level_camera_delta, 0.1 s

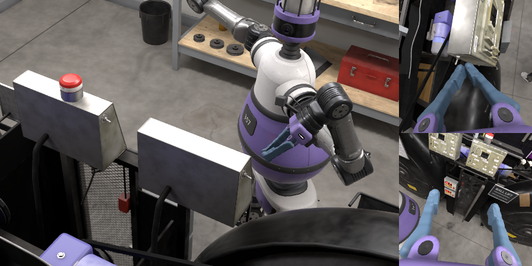R -56 1011 1964, -19 40 -90, -98 1 21, 100. L 213 1014 1104, -67 73 -12, 11 26 96, 0. Camera 2510, 3 65 76, 100 -4 0

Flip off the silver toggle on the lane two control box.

R500500500 L490505458494508503501
